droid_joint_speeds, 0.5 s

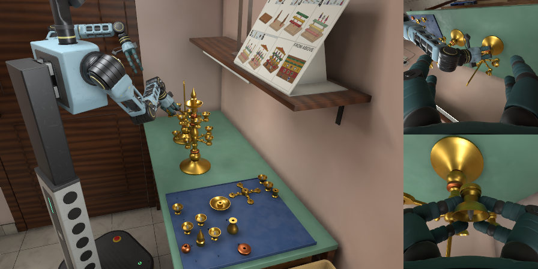R joints 33 -10 -43 70 -7 -81 -41, 564 35 164, 50 -4 -87, 7 100 0, 16, tips 19 -16 109, 19 16 109, -19 11 107, -19 -11 107. L joints 116 67 -111 103 132 -72 -95, 460 201 420, -2 -59 -81, 56 66 -50, 112, tips 19 66 131, 19 -66 131, -19 -66 131, -19 66 131. Torso joints 850. Base. Camera -369 -1130 782, 63 63 -45, 71 -71 -1

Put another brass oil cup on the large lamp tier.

[-0.05, 0.00, -0.02, 0.10, -0.06, -0.10, 0.08, 0.65, 0.000, -0.028, 0.007, 0.000, 0.026, 0.006, 0.000, 0.032, 0.008, 0.000, -0.032, 0.008, 0.00, 0.00, 0.00, 0.00, 0.00, 0.00, 0.00, 0.00, 0.000, 0.000, 0.000, 0.000, 0.000, 0.000, 0.000, 0.000, 0.000, 0.000, 0.000, 0.000, 0.000, 0.000, 0.000, 0.000]
